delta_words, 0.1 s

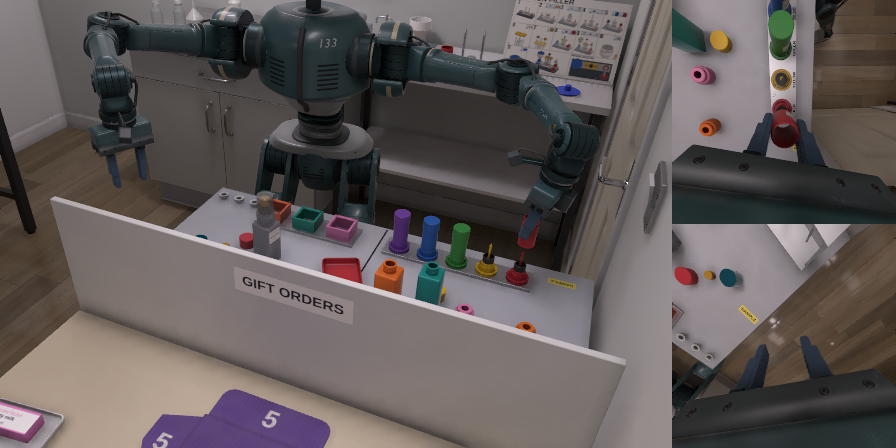R -414 624 1092, 0 100 0, -79 0 -61, 45. L 401 657 983, -17 98 12, 60 0 80, 31. Base. Camera 795, 1 56 83, 100 -3 0

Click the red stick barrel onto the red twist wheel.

R right 0 L down 22 away 1 cw 1 close 10
